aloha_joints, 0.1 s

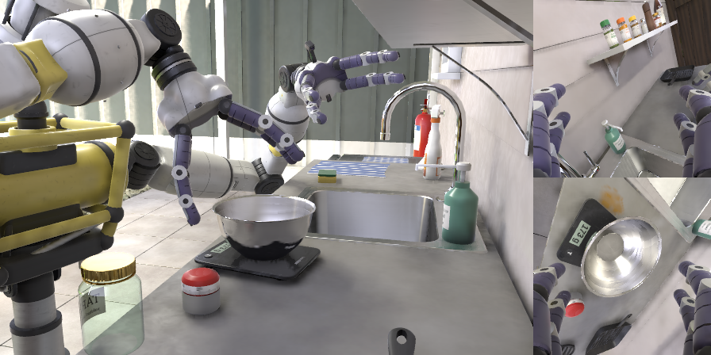R joints 115 10 -74 100 -96 97 -135, 641 98 169, 53 15 -84, 56 68 47, 202, tips 30 -117 235, 29 117 235, -29 116 235, -29 -116 235. L joints 48 68 1 118 -91 56 -106, 709 471 349, 84 -55 -7, -52 -75 -40, 202, tips 29 117 235, 29 -117 234, -29 -117 234, -29 117 234. Torso joints 401. Camera 1205 -643 372, -55 81 -20, 83 56 -1
[0.841, 1.186, 0.025, 2.066, -1.584, 0.969, -1.848, 1.00, 0.029, 0.117, 0.235, 0.029, -0.117, 0.234, -0.029, -0.117, 0.234, -0.029, 0.117, 0.234, 2.015, 0.168, -1.297, 1.748, -1.667, 1.690, -2.354, 1.00, 0.030, -0.117, 0.235, 0.029, 0.117, 0.235, -0.029, 0.116, 0.235, -0.029, -0.116, 0.235, 0.401]

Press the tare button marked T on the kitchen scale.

[0.841, 1.186, 0.025, 2.066, -1.583, 0.969, -1.849, 1.00, 0.029, 0.117, 0.235, 0.029, -0.117, 0.234, -0.029, -0.117, 0.234, -0.029, 0.117, 0.234, 2.014, 0.169, -1.297, 1.749, -1.667, 1.689, -2.354, 1.00, 0.029, -0.117, 0.235, 0.029, 0.116, 0.234, -0.029, 0.116, 0.235, -0.029, -0.117, 0.234, 0.401]
